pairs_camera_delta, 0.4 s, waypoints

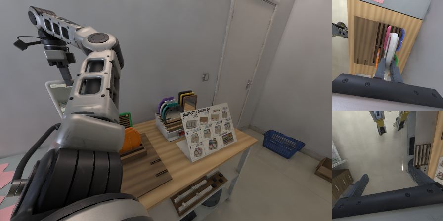R 295 152 49, 0 91 42, -57 -35 74, 110. L -410 -118 469, -3 89 46, -48 -42 77, 15. Base. Head 55 25. Camera 563, 0 -91 -42

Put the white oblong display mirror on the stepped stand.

R: position x=+1 y=+0 z=+0 | L: position x=+18 y=+0 z=-4 rotation rx=-2.8 ry=+0.8 rz=-1.7 grip=-15 | head pan=-0.7 tilt=+0.0
